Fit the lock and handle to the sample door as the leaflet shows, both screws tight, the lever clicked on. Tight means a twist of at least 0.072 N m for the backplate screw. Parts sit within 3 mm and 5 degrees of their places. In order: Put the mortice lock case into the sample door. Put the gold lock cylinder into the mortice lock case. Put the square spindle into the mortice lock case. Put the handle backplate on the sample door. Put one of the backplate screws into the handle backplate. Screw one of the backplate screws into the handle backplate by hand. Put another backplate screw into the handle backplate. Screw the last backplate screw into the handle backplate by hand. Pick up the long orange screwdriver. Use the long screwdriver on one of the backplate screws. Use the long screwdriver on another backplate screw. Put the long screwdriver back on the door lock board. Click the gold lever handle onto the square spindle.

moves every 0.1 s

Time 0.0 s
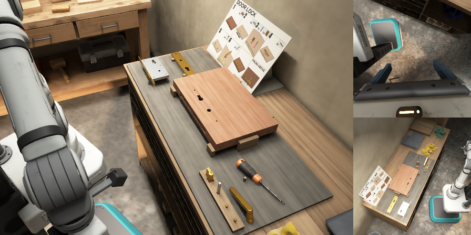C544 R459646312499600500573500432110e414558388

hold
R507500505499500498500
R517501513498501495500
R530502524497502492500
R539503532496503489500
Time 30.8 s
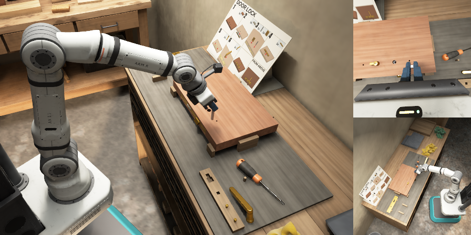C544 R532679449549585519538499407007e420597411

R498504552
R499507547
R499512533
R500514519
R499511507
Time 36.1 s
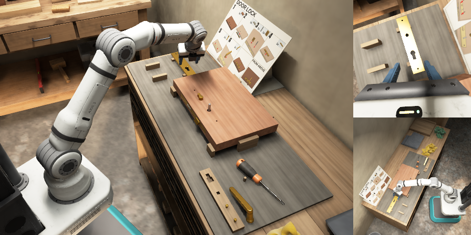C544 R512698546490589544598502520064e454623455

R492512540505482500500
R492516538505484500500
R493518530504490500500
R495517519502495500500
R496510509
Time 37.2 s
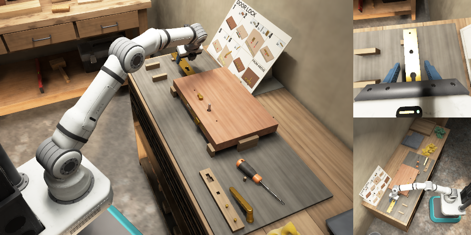C544 R509708562481587546592500538064e460638467

R496518509
R497514507
R498507504
hold
hold
R500500499500500501460
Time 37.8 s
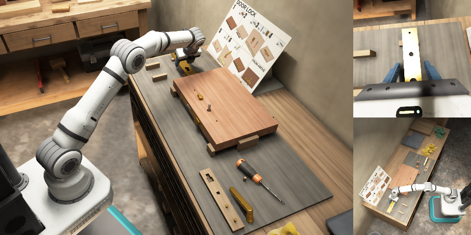C544 R508713564481587546592500538064e460641469

R500500500500500501460
R500500500500500500460
R500499500500500500460
R500499499500500500460
R500499500500500500490
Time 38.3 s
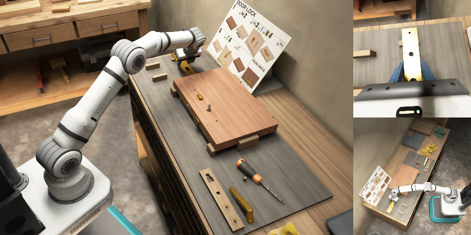C544 R508713564480587546592501538044e460641469

R500499500500500500490
R499499500500500500490
hold
hold
hold
hold
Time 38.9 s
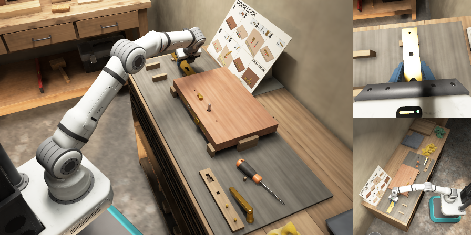C544 R508713564480587546592501538044e460641469

hold
hold
hold
R500498499
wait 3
R500490500500502500500
R501480499500505500500
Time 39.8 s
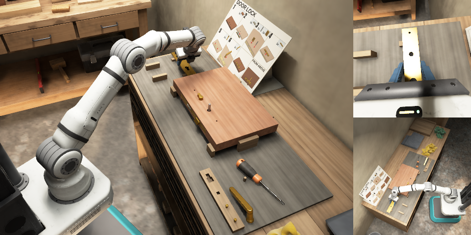C544 R508711564481587546593501537044e460640469

R502475497500510500500
R503477496500515500500
R503480495500518500500
R503481495500519500500
R503484495500520500500
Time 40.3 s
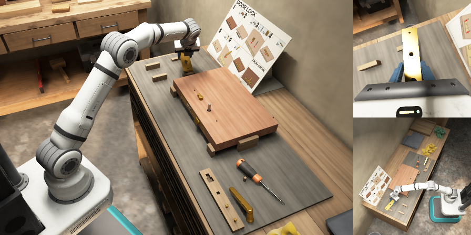C544 R509701562495587550600501510044e455631464

R504486494500520500500
R504487493500520500500
R504487492500520500500
R504488491500520499500
R504489488500520499500
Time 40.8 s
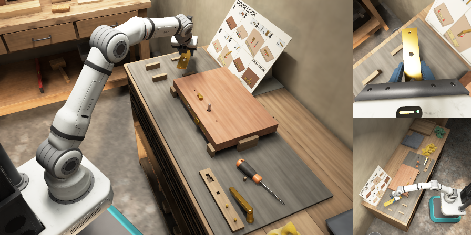C544 R511695559513587548597500474044e448623460

R505490485500520500500
R506491483500520500500
R506493480500520500500
R506493477500520500500
R507494473500520500500
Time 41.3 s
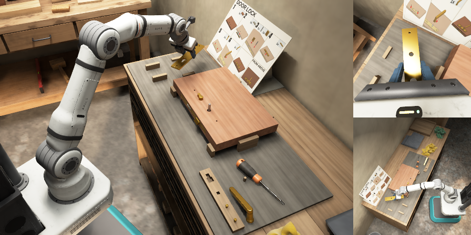C544 R514691549529587541582500443044e443617455

R508496470500520500500
R508497467500520500500
R509498465500520500500
R508499464499520500500
R508499465499520500500
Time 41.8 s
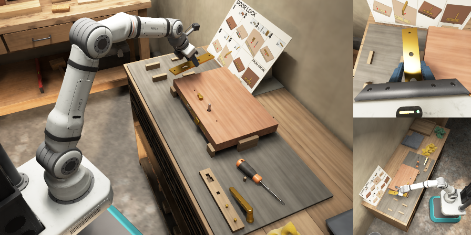C544 R519691532541587529557500418044e439611448

R507498467500521500500
R507498468500521500500
R507499469500520500500
R506498471500520500500
R506498473500520500500
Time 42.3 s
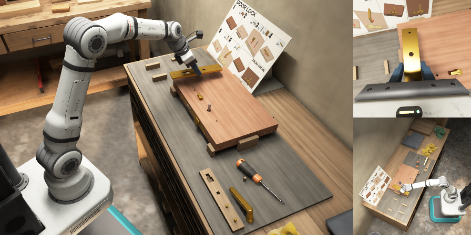C544 R522690516548587513525500403044e437608443

R505498475500520500500
R504498476500520500500
R503498477500520500500
R503497479499520500500
R504497479499520500500
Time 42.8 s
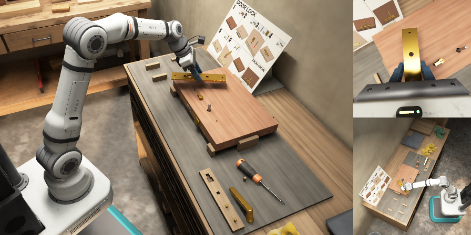C544 R524690506550587497494500400044e437608442

R504497479500520500500
R503496478500520500500
R503496478500520500500
R503496479500520500500
R503496479500520500500
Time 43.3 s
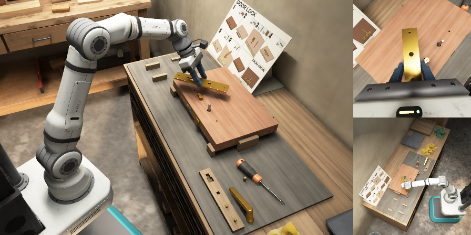C544 R526688494545587478456500410044e439609443

R502495479500520500500
R502495479499520500500
R502494479500520500500
R502494479500520500500
R502495479500520500500
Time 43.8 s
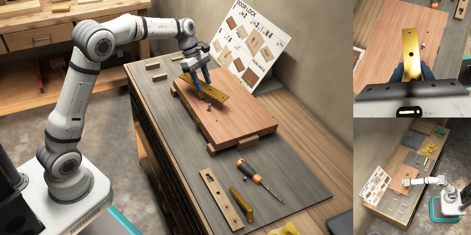C544 R527685484535587464428500431044e442610443

R502496479499520500500
R502498480499520500500
R501499481500519500500
R501502483500517500500
R501507488500512500500
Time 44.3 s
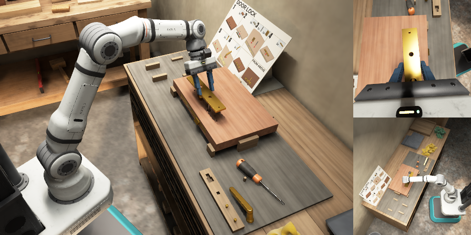C544 R528685474521586455410500457044e447612442

R501510492500507500500
R500507496500503500500
R499502499
hold
hold
